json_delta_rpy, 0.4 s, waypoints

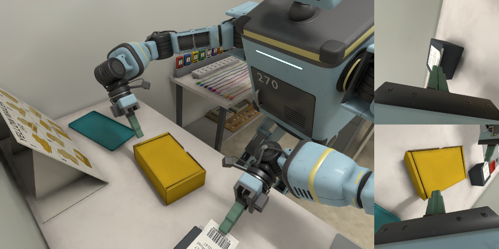R 580 -135 919, -11 58 -81, 1 81 58, 0. L 538 239 890, 90 25 -36, -35 -8 -93, 0. Base. Camera 765 407 1380, -45 -66 -60, -84 55 3

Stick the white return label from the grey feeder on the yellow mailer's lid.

{"right": {"position": {"x": 0.2, "y": 0.0, "z": 0.1}}, "left": {"position": {"x": -0.1, "y": -9.1, "z": 59.8}, "rotation": {"roll": 0.5, "pitch": 0.8, "yaw": -0.3}}, "base": {"forward": -0.2, "left": 0.0, "turn_left": 0.0}}
